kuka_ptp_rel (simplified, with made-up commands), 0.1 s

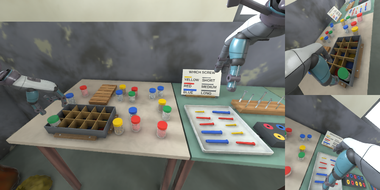R joints 139 47 -73 121 75 -97 70, 668 -116 307, 0 0 -100, 100 0 0, 119, tips 21 -14 152, 30 130 154, 6 130 155. L joints -39 73 84 117 104 -66 -22, 516 558 114, -1 0 -100, -86 52 1, 39, tips 21 -17 153, 21 -98 155, 9 -54 91. Torso joints 285. Camera 259 28 455, 79 27 -55, 32 -95 0

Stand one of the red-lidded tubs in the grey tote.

R: PTP_REL {A1 0.05, A2 0.03, A3 0.04, A4 0.08, A5 0.04, A6 -0.04, A7 0.05}
L: PTP_REL {A1 0.13, A2 2.64, A3 -0.77, A4 -3.19, A5 0.33, A6 0.57, A7 -0.80}
L: GRIP(39.3)
